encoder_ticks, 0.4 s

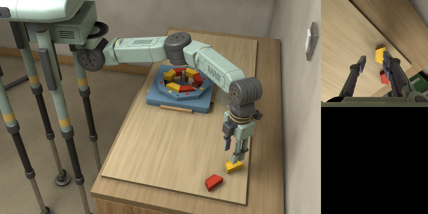R joints 8 105 91 54 77 99 -97, 761 -377 936, -1 1 -100, 57 -82 -1, 45. Torso joints 615. Base. Camera 616 -1156 1771, -8 76 -65, 99 11 0
2134,3240,3082,2658,2924,3170,945,45,615,0,0,2048

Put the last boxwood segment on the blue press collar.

2167,3227,3091,2614,2938,3157,987,45,615,0,0,2048
